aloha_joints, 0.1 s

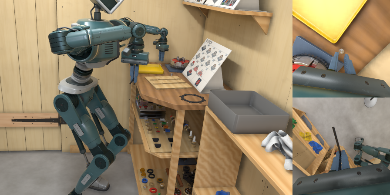R joints 130 73 -114 112 -74 100 -60, 382 -356 1027, 0 0 -100, -99 -13 0, 4. L joints 74 107 -82 88 -85 83 28, 256 645 898, 0 0 -100, -73 68 0, 19. Torso joints 342. Base. Camera 758 -1472 1388, -25 90 -35, 95 30 7
[1.292, 1.874, -1.427, 1.544, -1.482, 1.450, 0.493, 0.17, 2.264, 1.280, -1.981, 1.956, -1.300, 1.742, -1.044, 0.04, 0.342, 0.000, 0.000, 0.000]

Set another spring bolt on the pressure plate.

[1.281, 1.870, -1.451, 1.542, -1.478, 1.417, 0.492, 0.17, 2.264, 1.280, -1.981, 1.956, -1.300, 1.742, -1.043, 0.00, 0.342, 0.000, 0.000, 0.000]
